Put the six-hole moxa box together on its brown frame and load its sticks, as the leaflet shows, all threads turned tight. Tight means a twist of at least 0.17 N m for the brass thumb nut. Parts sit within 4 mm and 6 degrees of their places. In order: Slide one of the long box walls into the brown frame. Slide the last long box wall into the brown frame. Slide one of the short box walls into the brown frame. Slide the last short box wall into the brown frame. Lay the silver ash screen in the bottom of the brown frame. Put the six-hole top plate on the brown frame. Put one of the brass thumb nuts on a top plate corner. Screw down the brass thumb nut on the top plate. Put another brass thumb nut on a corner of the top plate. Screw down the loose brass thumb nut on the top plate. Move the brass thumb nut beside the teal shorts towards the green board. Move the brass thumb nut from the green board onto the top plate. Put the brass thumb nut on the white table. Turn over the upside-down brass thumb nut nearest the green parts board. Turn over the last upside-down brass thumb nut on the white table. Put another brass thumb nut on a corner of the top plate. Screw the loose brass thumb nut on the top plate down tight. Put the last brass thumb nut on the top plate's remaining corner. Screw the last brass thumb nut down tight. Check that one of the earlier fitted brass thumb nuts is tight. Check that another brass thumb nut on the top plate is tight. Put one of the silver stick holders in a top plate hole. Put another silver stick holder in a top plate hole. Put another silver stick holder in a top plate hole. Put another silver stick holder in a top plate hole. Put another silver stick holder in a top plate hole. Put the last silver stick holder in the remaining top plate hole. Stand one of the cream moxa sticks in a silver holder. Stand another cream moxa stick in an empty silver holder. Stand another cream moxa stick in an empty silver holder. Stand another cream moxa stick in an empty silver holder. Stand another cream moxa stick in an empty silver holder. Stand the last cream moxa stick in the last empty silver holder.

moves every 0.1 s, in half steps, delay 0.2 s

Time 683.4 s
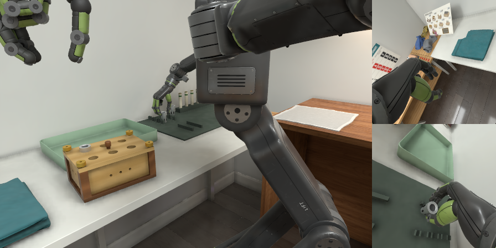C518 R464593582499600500415499447030t515522625i524566626m506568626r490540566l479539559e544510572 L457505333498600500599502511034t515478625i524429625m506429625r490460566l479461559e548489317

Ri500497499m500495498l500500497
Rt500509498i499496499m500494498r500500497
Rr500500497l501501498
Rt500510498i499496499r500500497l501501498
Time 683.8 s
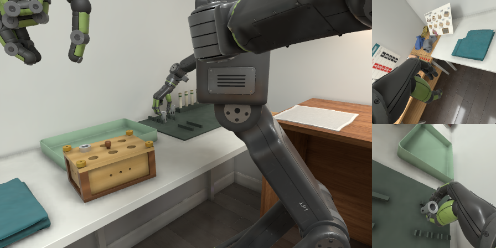C518 R464593582499600500415499447028t516525624i524567625m506567626r490540563l479540557e544510572 L457504333498600500599502511034t515478625i524429625m506429625r490460566l479461559e548489317

Rr500500497l500501498
R500494500t500511498i500495499l500500498
R499476498m500493498r500501497l500500498
R496458493l500501498
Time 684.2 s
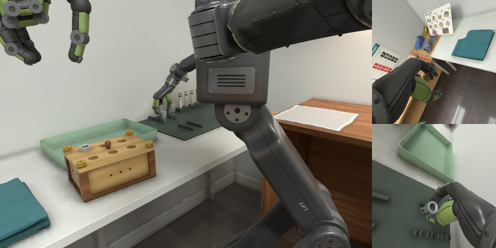C518 R464593582499600500415499447027t516525624i523567625m506567626r490540559l479541554e544510572 L457504333498600500599502511034t515478625i524429625m506429625r490460566l479461559e548489317

R490450465
R483452435
R478456415t500512497r499501499l500500499
R477462407
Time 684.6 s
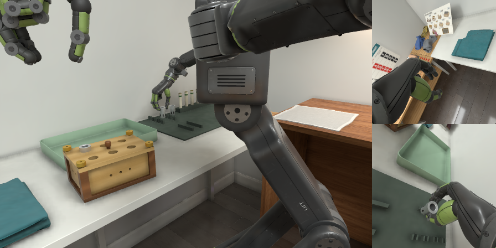C518 R463584577499600500415499447027t515525625i524567625m507567626r490541557l478542552e547506572 L457504333498600500599502511034t515478625i524429625m506429625r490460566l479461559e548489317

R474466401r500501499
R474468401m499493497r500502499
R474470401
R475472403
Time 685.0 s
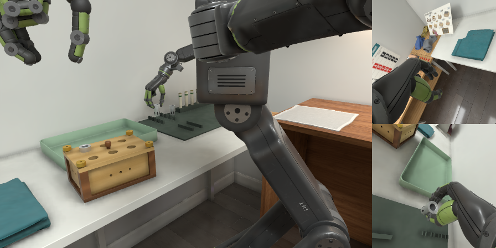C518 R458576556498600500415499447027t515525624i524567625m507567626r490542556l478541551e548504572 L457505333498600500599502511034t515478625i524429625m506429625r490460566l479461559e548489317

R474474401e467516505
R474474401t500513497e457514503
R474474401e449522501
R475478403i499495499e441530498
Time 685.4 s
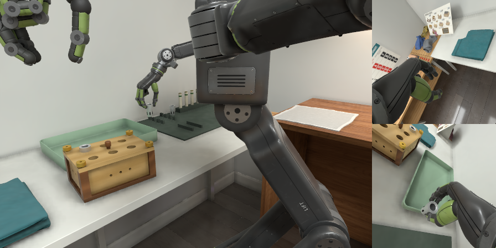C518 R453570534498600499416498447027t515525624i524567625m506567625r490543556l478541551e543507572 L457505333498600500599502511034t515478625i524429625m506429625r490460566l479461559e548489317

R474480401e430532494
R473478400
R475478399
R476480401
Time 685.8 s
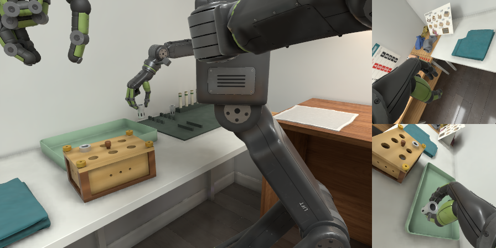C518 R448565511499600499416498446027t515525624i524567625m506567625r490543556l478541551e530512572 L457505333498600500599502511034t515478625i524429625m506429625r490460566l479461559e548489317

R474482401
R475484399
R477484402e402520450
R476484401e402514441
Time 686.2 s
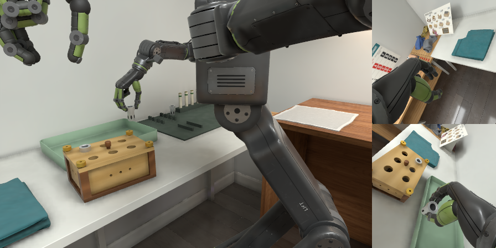C518 R442561489499600498416498446027t515525624i524567625m506567625r490543556l478541551e510520566 L457505333498600500599502511034t515478625i524429625m506429625r490460566l479461559e548489317

R476488401e407514432
R476490401e411510423
R476490401
R476494401
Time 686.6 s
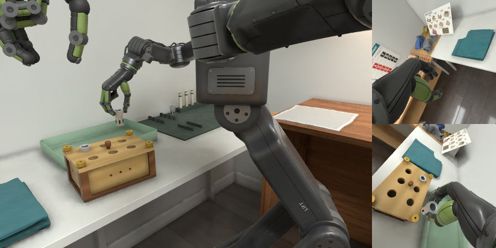C518 R436558464500600498416499446027t515525624i524567625m506567625r490543556l478541551e484524549 L456505333498600500599502511034t515478625i524429625m506429625r490460566l479461559e548489317

R476498401
R477502400
R477512404
R478522410499500503500
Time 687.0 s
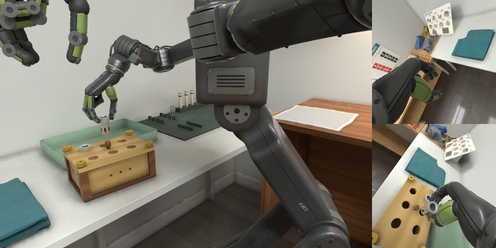C518 R432558444500600498416499446027t515525624i524567625m506567625r490543556l478541551e472526534 L456505333498600500599502511034t515478625i524429625m506429625r490460566l479461559e548489317

R486534435
R494538465
R498524487
hold
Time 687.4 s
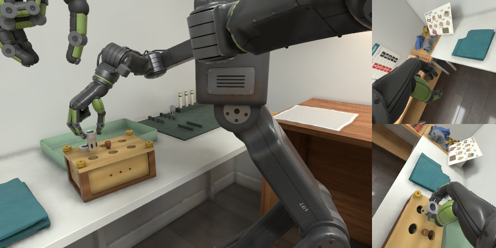C518 R428564427500600498416499446027t515525624i524567625m506567625r490543556l478541551e465529516 L456505332498600500599502511034t515478625i524429625m506429625r490460566l479461559e548489317

hold
hold
hold
hold
R502498504
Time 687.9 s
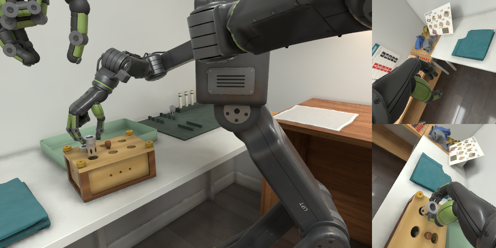C518 R427566426500600498416499446027t515525624i524567625m506567625r490543556l478541551e465531515 L456505333498600500599502511034t515478625i524429625m506429625r490460566l479461559e548489317

Re498494501
R502498504
hold
hold
R503502501i499494498m500493498
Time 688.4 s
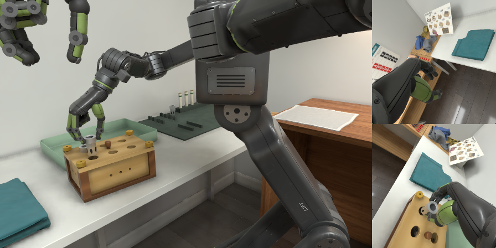C518 R427566426499600498416498446027t515525624i524567625m506567625r490543556l478541551e465530515 L456505333498600500599502511034t515478625i524429625m506429625r490460566l479461559e548489317

R505506502
R505510502
R503510501
R501512502
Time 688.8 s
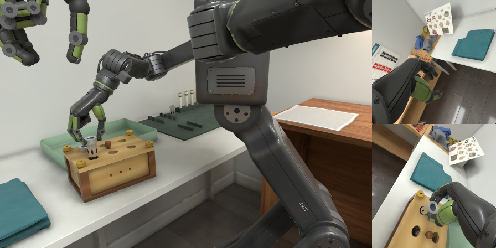C518 R428567426499600498416498446027t515525624i524566625m506567626r490543556l478541551e466531515 L456505333498600500599502511034t515478625i524429625m506429625r490460566l479461559e548489317

R501512502
R501508502
hold
hold
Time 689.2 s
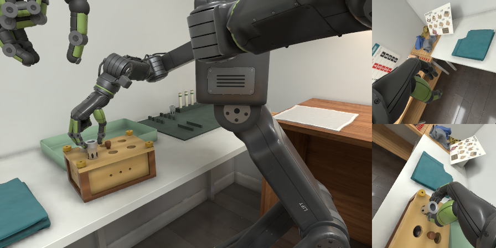C518 R428570426499600498416498446027t515525624i524567625m506567626r490543556l478541551e466532515 L456505333498600500599502511034t515478625i524429625m506429625r490460566l479461559e548489317

hold
R502518504
R501538502
R501540502499500498500
R503530501
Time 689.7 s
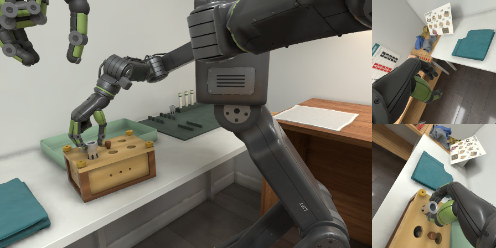C518 R428571426499600498416498446027t515525624i524567625m506567626r490543556l478541551e467533515 L456505333498600500599502511034t515478625i524429625m506429625r490460566l479461559e548489317

R502516504
hold
hold
hold
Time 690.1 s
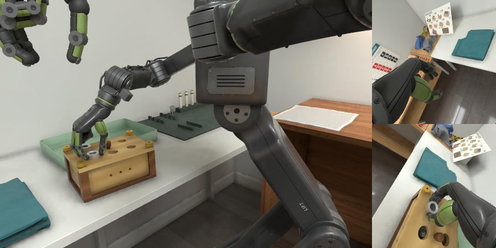C518 R428578426500600497416499446027t515525624i524566625m506567625r490543556l478541551e468537515 L456505333498600500599502511034t515478625i524429625m506429625r490460566l479461559e548489317

R504500503t500506499i500497499m500496499
R504498503t500501500i500500501m500499500
Rt500498500i500502500m500502500
R501498502t500496500i500504500m500504500
Rt500493500i500508500m500508500r500499502l500499501
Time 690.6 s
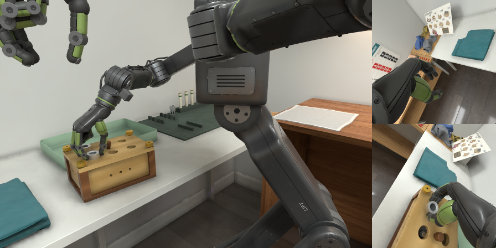C518 R428578426500600498416499446028t515524625i524567625m506568626r490543556l478541551e468537515 L456505333498600500599502511034t515478625i524429625m506429625r490460566l479461559e548489317

Ri500507500m500509500r500496504l501497503
Rt500497500i500504500m500508500r500499505l501498505
Rr500499503
R502494504t500499500i500502500m501504500r500501504l500500502
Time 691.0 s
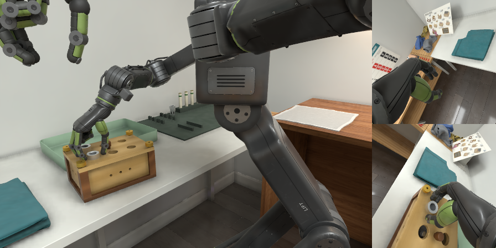C518 R428578426500600498416499446042t515518625i524575626m506575625r490542558l478540552e468536515 L456505333498600500599502511034t515478625i524429625m506429625r490460566l479461559e548489317

R503474510l500501503
R505454524500502500500i500501500m500499500r500501503e492470520
R509454556500504500500m500497500r500500502l500500502e505474547
R515466586500508500500l500500501e525486573
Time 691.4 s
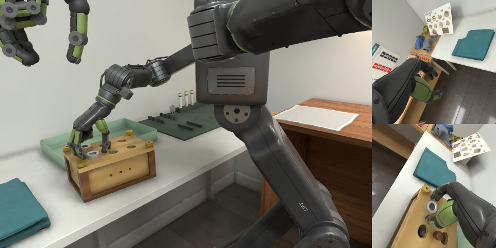C518 R428576427500600497416499446047t515517625i524577625m507581625r490541563l478539557e468536516 L456505333498600500599502511034t515478625i524429625m506429625r490460566l479461559e548489317

R517480603500510500500r500499501l500500501e537488584
R519488607500508500500r500499501l501500501e547488586
R521494606500508500500e555488584
R522498603502508499500r500499501
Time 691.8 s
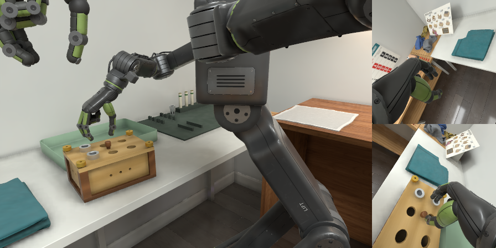C518 R431568443499600498413498451046t515517625i524577625m507578625r490541565l478540559e473531531 L456505333498600500599502511034t515478625i524429625m506429625r490460566l479461559e548489317

R520502604502510499500
R520502604499510498500
R522504603499508498500
R522504605502508499500
